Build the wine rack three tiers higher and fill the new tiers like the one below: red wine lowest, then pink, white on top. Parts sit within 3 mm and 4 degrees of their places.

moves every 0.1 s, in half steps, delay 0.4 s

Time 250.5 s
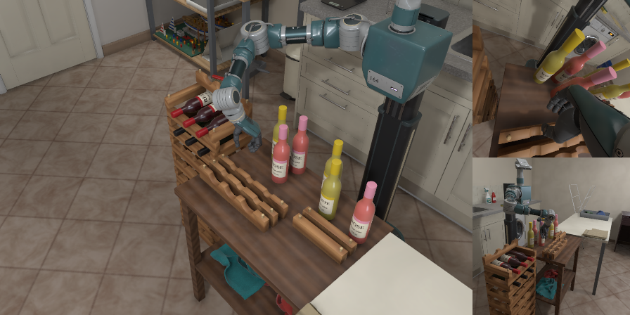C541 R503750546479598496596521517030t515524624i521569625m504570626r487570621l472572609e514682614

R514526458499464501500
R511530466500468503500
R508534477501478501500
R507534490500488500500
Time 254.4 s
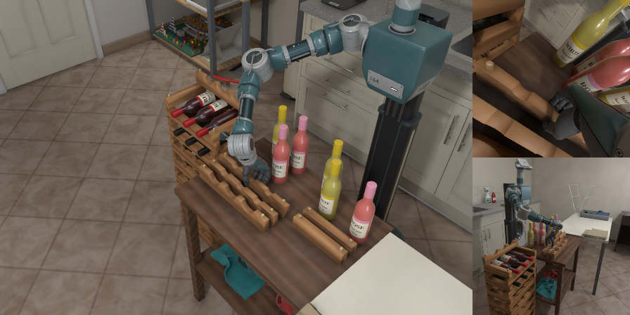C541 R508777527483597484573523564017t516532624i522564624m504564624r487570621l472572609e515695589

R503474500
R501446501500502500500
R499418501500510500500e487460518
R499404507501518499500
R492408517501528499500
R486426523501536499500
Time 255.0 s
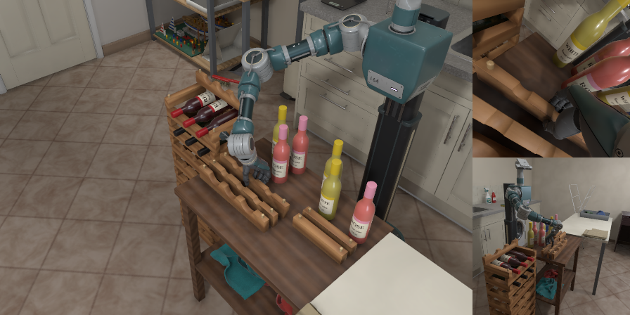C541 R508775527483597484573523564017t516533624i522565625m504564624r487570621l472572609e515694590

R482444527501538499500
R480456528501538499500
R480468531500540497500
R480476531499540499500
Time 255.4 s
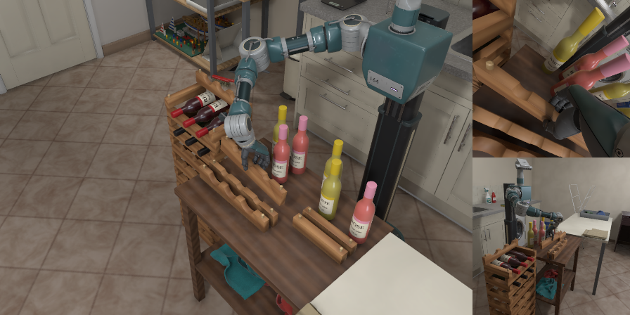C541 R506757529482597487581523554017t515533624i522565625m504565624r487570621l472572609e513686595

R480482534500538500500e503488540
R480486534501538499500e504488538
R479490533500538497500e506492537
R477492534499538499500
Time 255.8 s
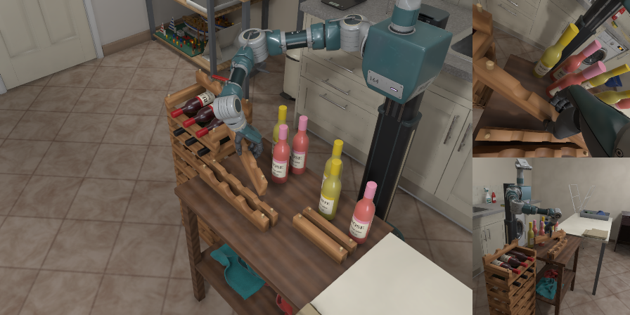C541 R502747536480598493594521528017t515533624i522565625m504565624r487570621l472572609e512682604

R477494534500538500500
R477496537501538499500
R476498535499540499500
R477498534499540499500
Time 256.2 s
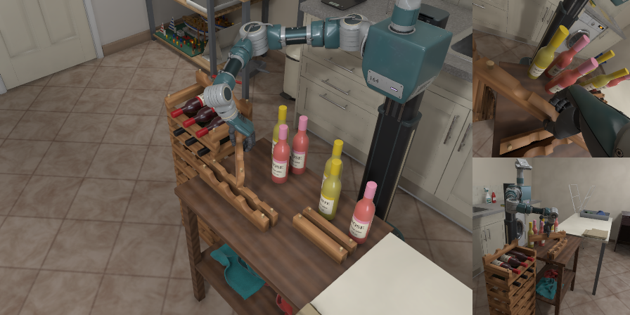C541 R496744543481598499598519500017t515533624i522565625m504565624r487570621l472572609e513680613

R479496535500538500500
R479496535500538500500
R476496535499538499500
R476498535499538499500
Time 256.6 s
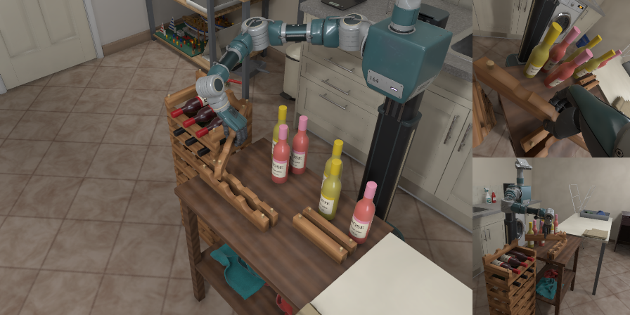C541 R491744551482598504594518472017t515533624i522565625m504565624r487570621l472572609e515680621

R476498535500538500500
R477496537499538501500
R476496535497538500500
R476496535499538499500
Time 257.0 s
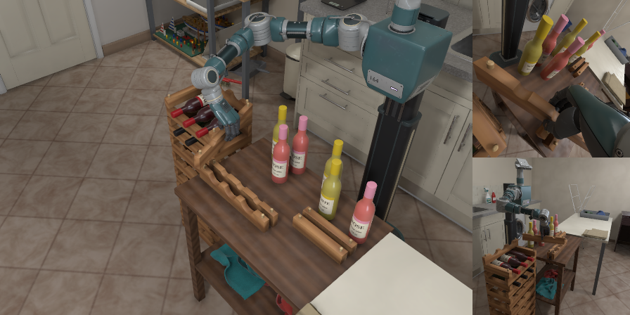C541 R485744559485599508582517446017t515533624i522565625m504565624r487570621l472572609e518679629

R476498535500538500500
R476498535499540501500
R477496537499540501500
R477496537500538500500
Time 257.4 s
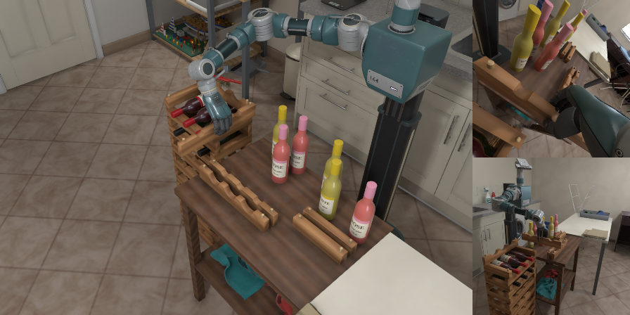C541 R480743567489599511563516424017t515533624i522565625m504565624r487570621l472572609e522678636

R476496535500538500500
R476496535499538501500
R476496535499538501500
R477496537499538501500
